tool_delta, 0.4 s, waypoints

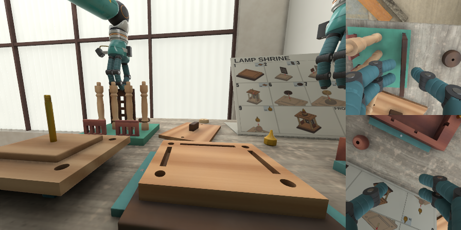R 357 -35 269, 0 100 0, -94 0 -35, 45, tips 0 -32 145, 12 30 146, -12 30 146. L -185 -41 453, 0 100 0, 12 0 99, 21, tips 0 20 145, 12 -19 147, -12 -19 147. Base. Camera 116, 0 14 99, 100 0 0

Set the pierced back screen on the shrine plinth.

R500500500500500500501t500500500i500500500m500500500 L500500517500500500501t500500500i500500500m500500500
